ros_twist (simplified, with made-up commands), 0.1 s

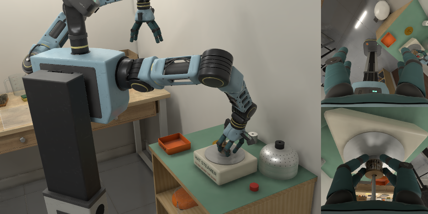R 281 -481 105, 17 30 -94, -88 48 -1, 22, tips 19 -20 131, 19 19 131, -19 26 133, -19 -28 133. L 473 -46 495, 0 0 -100, 0 -100 0, 112, tips 19 66 131, 19 -66 131, -19 -66 131, -19 66 131. Base. Camera -893 -774 813, 82 41 -39, 42 -91 -6

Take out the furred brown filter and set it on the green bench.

right_twist: {linear: {x: 0.003, y: -0.003, z: 0.031}, angular: {x: 0.00, y: 0.00, z: 0.00}}
right_gripper: {position: 0.023}
right_thumb: {thumb_x: 0.000, thumb_y: 0.000, thumb_z: 0.000}
right_index: {index_x: 0.000, index_y: 0.000, index_z: 0.000}
right_middle: {middle_x: 0.000, middle_y: -0.012, middle_z: -0.009}
right_ring: {ring_x: 0.000, ring_y: 0.014, ring_z: -0.008}
left_twist: {linear: {x: 0.003, y: -0.004, z: -0.001}, angular: {x: 0.00, y: 0.00, z: 0.00}}
left_gripper: {position: 0.112}
left_thumb: {thumb_x: 0.000, thumb_y: 0.000, thumb_z: 0.000}
left_index: {index_x: 0.000, index_y: 0.000, index_z: 0.000}
left_middle: {middle_x: 0.000, middle_y: 0.000, middle_z: 0.000}
left_ring: {ring_x: 0.000, ring_y: 0.000, ring_z: 0.000}
cmd_vel: {linear: {x: 0.000, y: 0.000}, angular: {z: 0.00}}
